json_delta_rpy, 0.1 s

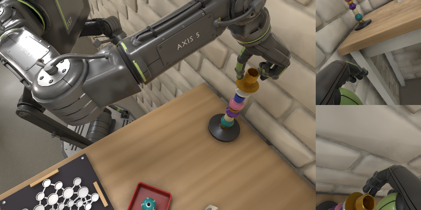R 619 -237 1169, -1 -2 -100, 97 22 -2, 39, tips 15 20 124, 23 73 125, 7 74 125, -10 40 65, -21 39 59. L 288 -7 862, 16 -28 -95, -87 41 -27, 96, tips 15 12 123, 21 -106 124, 4 -106 125, -13 -107 122, -28 -104 102. Base. Camera 434 -613 1553, -6 56 -83, 99 11 1

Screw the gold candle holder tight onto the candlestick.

{"right": {"position": {"x": -0.8, "y": 0.0, "z": 0.4}, "rotation": {"roll": -0.3, "pitch": 0.4, "yaw": 10.4}, "grip": 0.31, "thumb": {"thumb_x": 0.0, "thumb_y": -7.0, "thumb_z": 0.0}, "index": {"index_x": 0.0, "index_y": 8.0, "index_z": 0.0}, "middle": {"middle_x": 0.0, "middle_y": 8.0, "middle_z": 0.0}}}
